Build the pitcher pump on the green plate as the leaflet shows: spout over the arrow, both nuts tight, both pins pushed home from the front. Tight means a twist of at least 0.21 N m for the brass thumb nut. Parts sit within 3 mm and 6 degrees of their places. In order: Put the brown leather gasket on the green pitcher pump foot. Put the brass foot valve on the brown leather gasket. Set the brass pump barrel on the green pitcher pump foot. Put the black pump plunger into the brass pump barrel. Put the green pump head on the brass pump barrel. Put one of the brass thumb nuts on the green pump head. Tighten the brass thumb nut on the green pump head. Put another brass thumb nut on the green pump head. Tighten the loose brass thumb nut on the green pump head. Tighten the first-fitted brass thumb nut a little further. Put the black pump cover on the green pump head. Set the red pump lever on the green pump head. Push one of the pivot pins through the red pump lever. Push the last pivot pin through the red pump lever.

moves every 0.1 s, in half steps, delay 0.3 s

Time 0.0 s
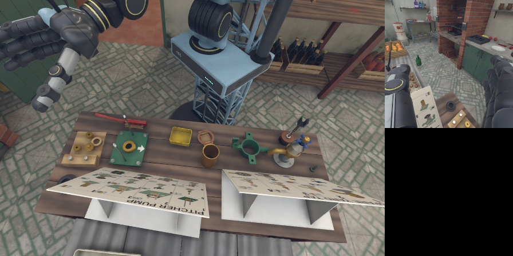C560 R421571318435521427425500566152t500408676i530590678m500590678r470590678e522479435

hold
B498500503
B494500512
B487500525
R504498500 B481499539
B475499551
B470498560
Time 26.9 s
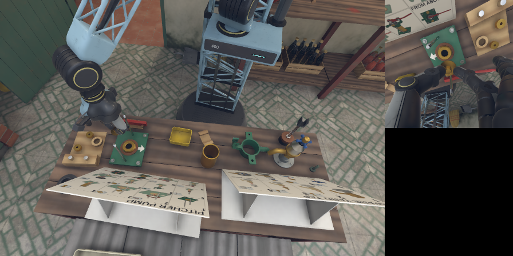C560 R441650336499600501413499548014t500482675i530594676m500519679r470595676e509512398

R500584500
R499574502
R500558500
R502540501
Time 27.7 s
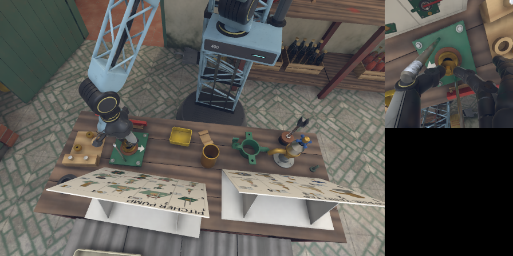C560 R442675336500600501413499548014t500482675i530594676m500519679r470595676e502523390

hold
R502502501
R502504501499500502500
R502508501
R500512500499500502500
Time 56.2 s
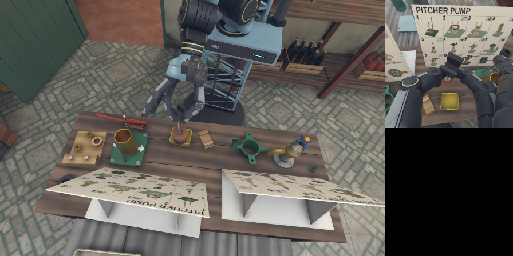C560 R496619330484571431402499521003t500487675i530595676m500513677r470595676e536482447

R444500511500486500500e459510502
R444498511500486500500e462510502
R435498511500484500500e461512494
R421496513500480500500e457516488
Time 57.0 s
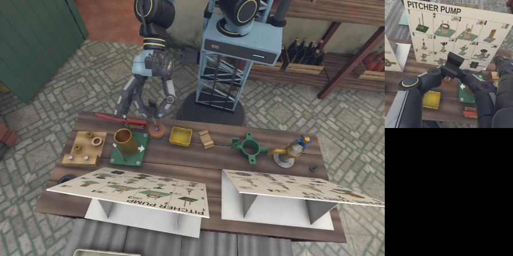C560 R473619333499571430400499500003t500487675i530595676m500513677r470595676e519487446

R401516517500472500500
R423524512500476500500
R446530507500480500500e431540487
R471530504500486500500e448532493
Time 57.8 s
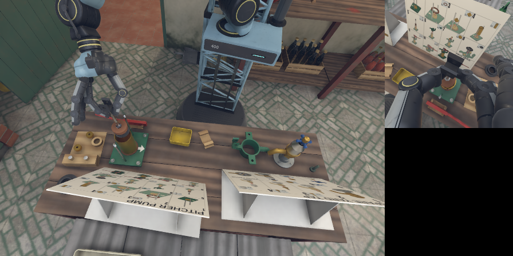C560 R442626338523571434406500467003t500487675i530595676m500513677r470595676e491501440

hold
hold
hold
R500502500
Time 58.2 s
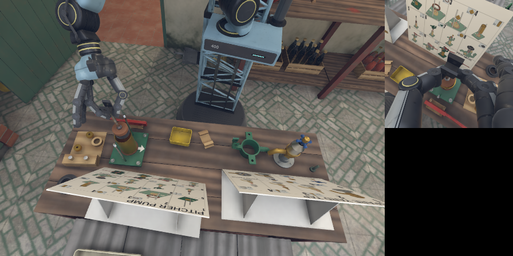C560 R442628338523571434406499466003t500487675i530595676m500513677r470595676e491501440

R500508500
R501520498497500501500
R503530499
R503542499497500501500
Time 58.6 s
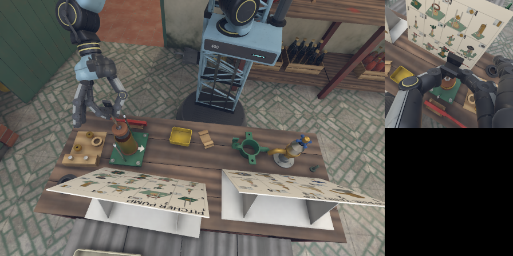C560 R442628338523571434406499466003t500487675i530595676m500513677r470595676e490501440

R500548500
R500552500e466526497
R499550502e465528499
R501550503
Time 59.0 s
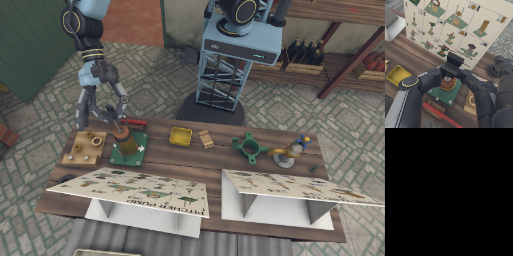C560 R442635337523570433406498466003t500487675i530595676m500513677r470595676e486505439

R502546501
R502540501
R499534502
R499526502
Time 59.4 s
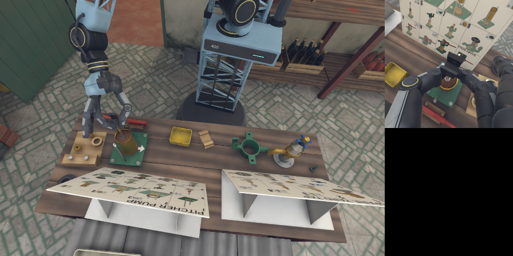C560 R442646337523570433406498466003t500487675i530595676m500513677r470595676e479511438

R499518502
R502510501
R500506500
hold
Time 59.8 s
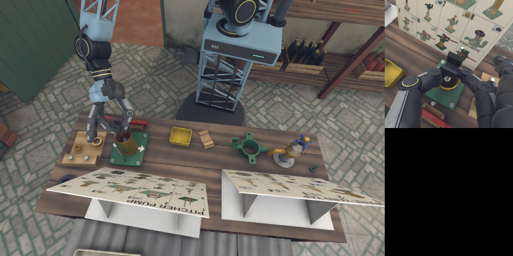C560 R442653337523570433406498466003t500487675i530595676m500513677r470595676e476514437

R499498502
hold
hold
hold
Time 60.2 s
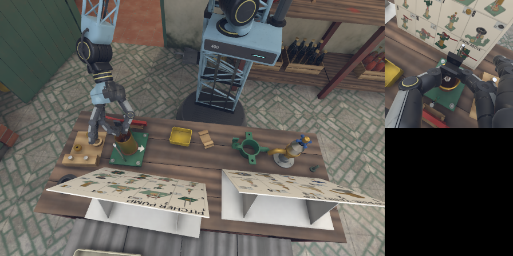C560 R442655337523570433406498466003t500487675i530595676m500513677r470595676e475515436

R500500500t500513494m500479490
Rt500500499m500499500
Rt500499500m500501500
hold
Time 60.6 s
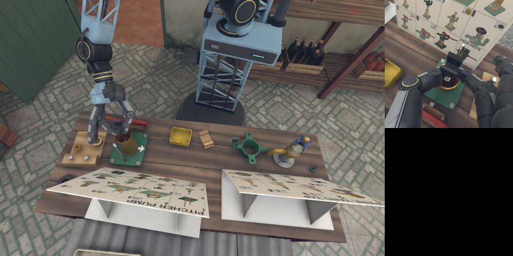C560 R442654337523570433406498466003t500487675i530595676m500513677r470595676e475515436

Rt500500499
Rm500500499
Rt500495500i500502499m500504500r500502499
Rt500490500i500515492m500510500r500515492
Rt500485500i500522487m500512500r500520489
Rt500490500i500522486m500508500r500519488
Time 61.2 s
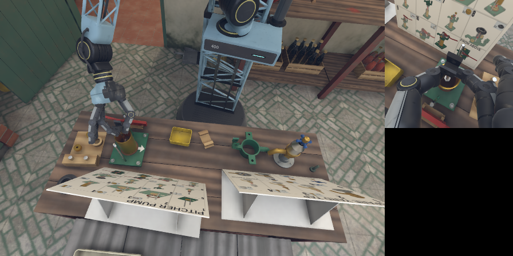C560 R442654337523570433406498466008t500484675i530595676m500515678r470595676e475515436

Rt500495500i500514490r500514489
Ri500508493r500510492
Ri500505496r500507494
Ri500504497r500504497
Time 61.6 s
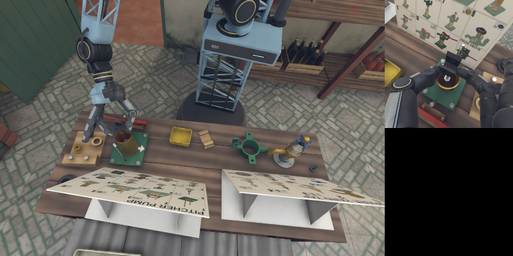C560 R442654337523570433406498466032t500471676i530618663m500526678r470615665e475515436

hold
hold
R498490508e501494512
R495480515
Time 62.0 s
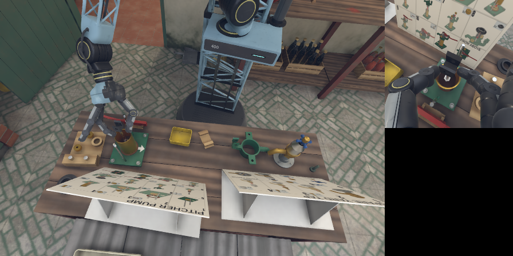C560 R442654337523570433406498466033t500471676i530623659m500527678r470625657e475515436

R490460531
R489446537500502500500t500498500m500503500
R494432539502506501500t500494500m500506500
R508428535504510502500t500491500m500509500e565444527
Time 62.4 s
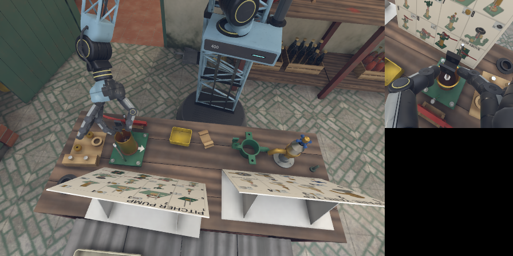C560 R441652339523570433406498466033t500471676i530625657m500527678r470625657e477512439

R537436520506516501500t500489500m500511500e580440523
R562452505509522500500t500488500m500511500e589442514
R592474493511526501500t500488500m500511500e593446505
R610492488511528501500t500488500m500512500
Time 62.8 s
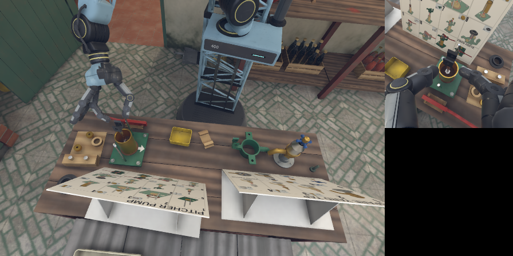C560 R441639347518572433404497471046t500465676i530625657m500534678r470625657e489501444

R621504489511528501500t500488500m500512500
R622506490511528501500t500487500m500512500
R618506490511526501500t500489500m500509500
R612504489509524500500t500493500
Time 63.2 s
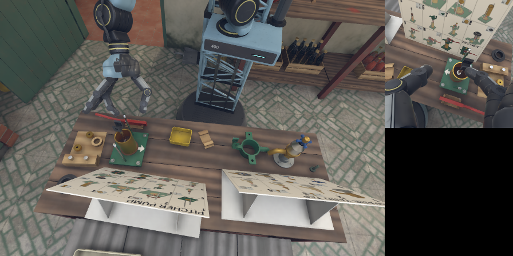C560 R459634346506576435401499490073t500451676i530625657m500548678r470625657e508491445

R594506490507520499500
R575506492507516499500
R563506495505514498500m500501500
R558504495505514498500
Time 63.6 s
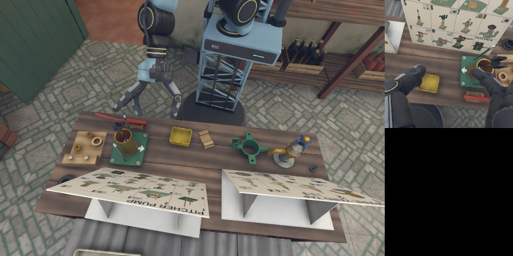C560 R482635344494580440400499508094t500440676i530625657m500558678r470625657e522486444

R551504496504512500500
R540504495504508500500
R530506497503506499500
R523506498503506499500
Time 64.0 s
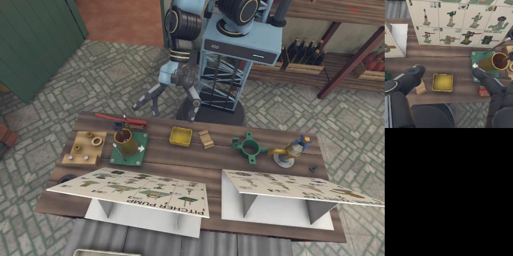C560 R495636343489582444402499519095t500440676i530625657m500558678r470625657e531484442

R524506496
R526504497502506501500
R523504498503506499500
R526506497503506499500
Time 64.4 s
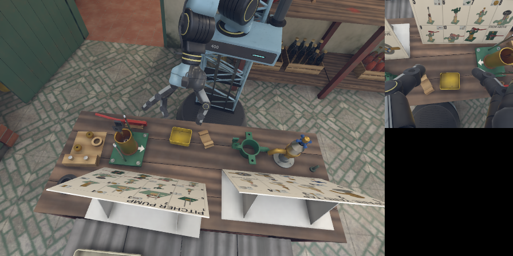C560 R501637343486584447403499523096t500439676i530625657m500558678r470625657e536484440

R525506499503506499500
R526506497502506501500
R525506499502506501500
R526508497501506498500
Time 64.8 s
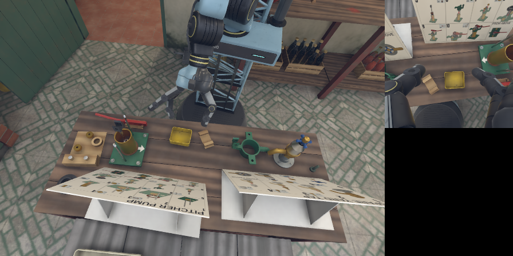C560 R506639342485584448404499527096t500439676i530625657m500558678r470625657e541484437

R526508497503506499500
R521508497503506499500
R523508498502506501500
R523510498503506499500
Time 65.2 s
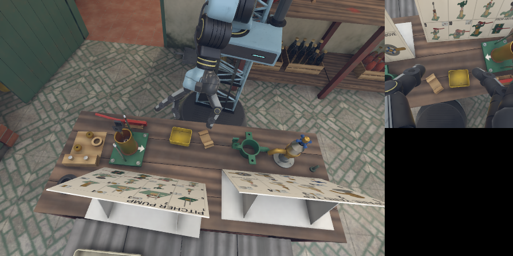C560 R511640342483585450405500531096t500439676i530625657m500558678r470625657e547484434

R525510499503506499500
R523510498503506499500
R523508498500506500500
R526510497500508500500
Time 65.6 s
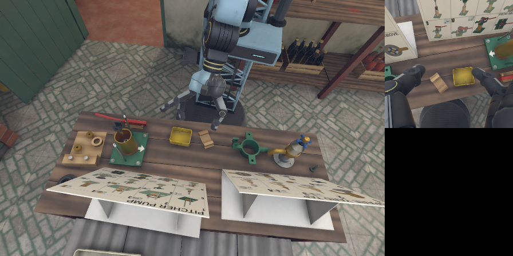C560 R515642342482586452406499535096t500439676i530625657m500559678r470625657e553485431

R532514498503508499500
R538518496505510498500
R538520496504510497500
R538520496503510499500
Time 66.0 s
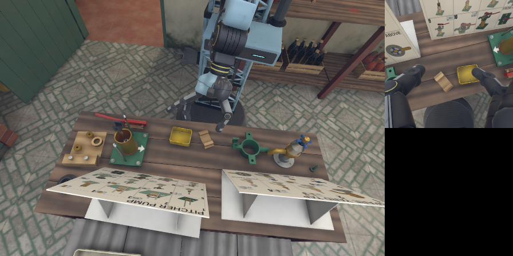C560 R520644341480586454408500539096t500439676i530625657m500559678r470625657e561486428

R539520497503510499500
R547522494503512499500
R556526494505514498500
R563532493505516498500
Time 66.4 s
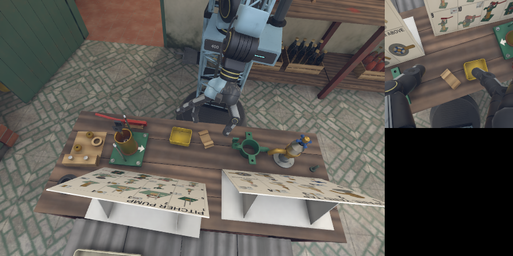C560 R528648341478588457411500546096t500439676i530625657m500559678r470625657e571488423

R571536494506518496500
R583542493507522495500
R596546490507524495500
R603552489507526495500e616556480
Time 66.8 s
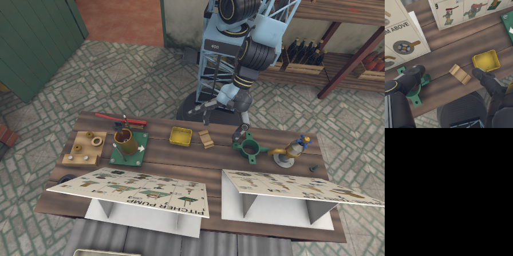C560 R539653339475589463416499555096t500439676i530625657m500559678r470625657e587493418

R605552490505526494500e610558484
R594546490506524492500e592554489
R577538492505520494500e571544492
R554528495504514495500
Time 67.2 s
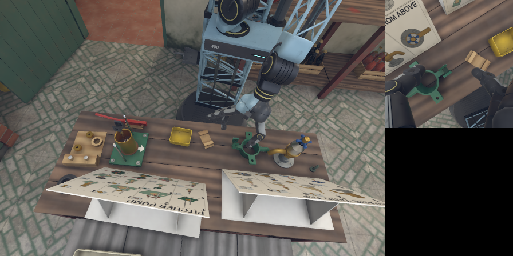C560 R559663338473592472427499569096t500439676i530625657m500559678r470625657e609504414

R534518499504508497500
R516506499
R504502500
hold
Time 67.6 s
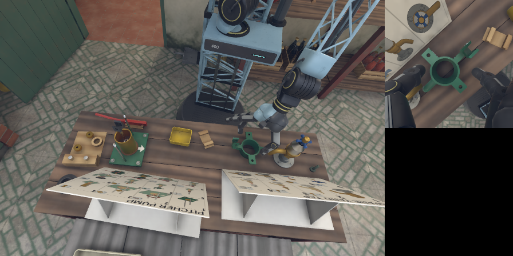C560 R573670337472594478437499578096t500439676i530625657m500559678r470625657e621512413

hold
hold
hold
R498510499t500501500m500499500
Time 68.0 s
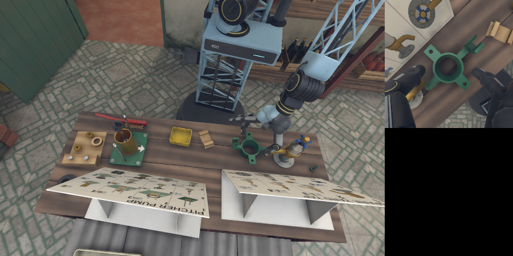C560 R574671337473594479437499578096t500439676i530625657m500559678r470625657e621512412

R497522501498500499500
R497536501
R499544502499502497500
R500546500
R498540499
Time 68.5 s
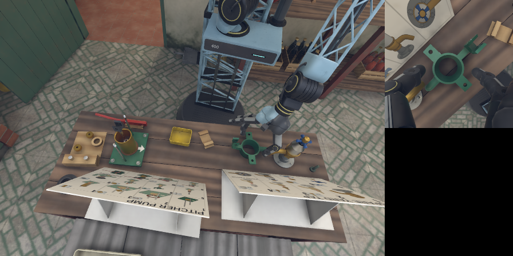C560 R574674337473594478437500578095t500440676i530625657m500558678r470625657e620514409

R500528500
R500518500
R500510500
hold
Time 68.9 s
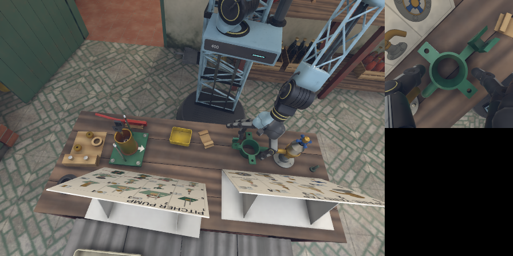C560 R574682337473594479438500579095t500440676i530625657m500558678r470625657e620518403

hold
Rt500501500m500498500
Rt500504500m500494500
Rt500508500m500491500
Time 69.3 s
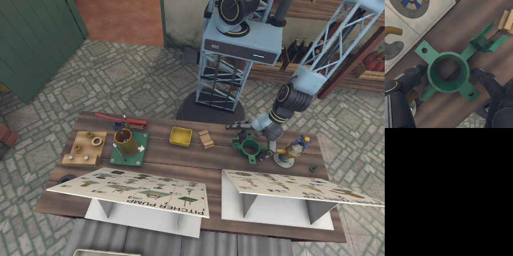C560 R574684337474594478438500578095t500440676i530625657m500558678r470625657e619518401

Rt500510500m500489500
Rt500509500m500495500
Rt500504500m500495500
Rt500504500i500499501m500492500
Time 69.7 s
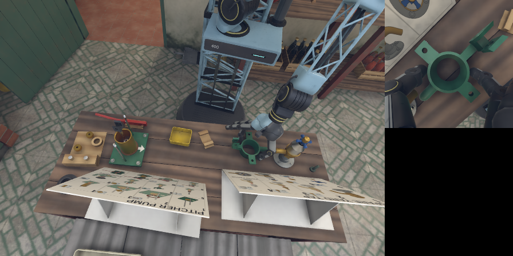C560 R574684337474594478438501578080t500446676i530625657m500550678r470625657e619518401

Rt500515498i500494505m500475496r500497503
Rt500526495i500493506m500460489r500493506
Rt500529494i500492506m500457487r500491508
Rt500531494i500492506m500455486r500492506
Ri500492506r500492506
Ri500492505r500494505
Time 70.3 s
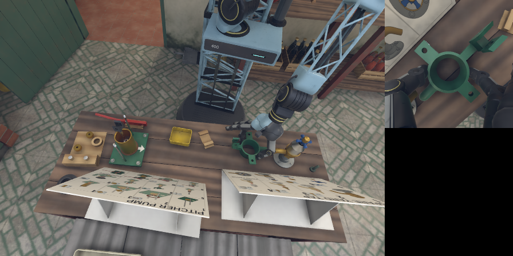C560 R574684337474594479438501578073t500450676i530619661m500546678r470620661e619518401

Ri500492505
Ri500492505r500499500
Ri500492505r500498501
R496496503i500492505r500495503
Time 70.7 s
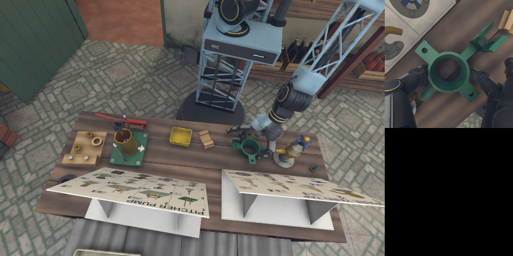C560 R574684337474594478438500578072t500450676i530609668m500546678r470609670e619518401

R491492505i500492504r500494503
R479482508
R463470509r500496502
R440458509i500498501r500495502
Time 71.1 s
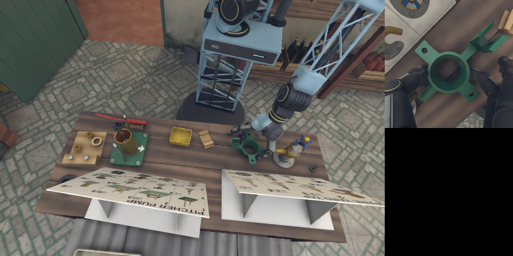C560 R574684337474594479438500578072t500450676i530600674m500546678r470605672e619518401

R421444507
R404438505r500496502
R394438503r500497501
R391442501500502500500
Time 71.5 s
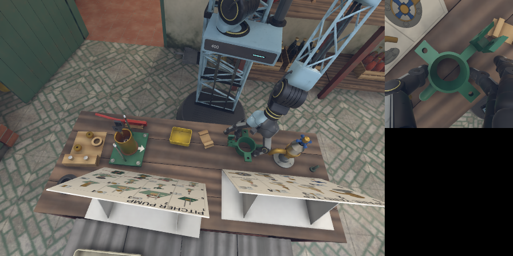C560 R565679338474594478438501578072t500450676i530595676m500546678r470599675e610512402

R390442498
R391442501
R391442501501502503500
R392442499e433474519
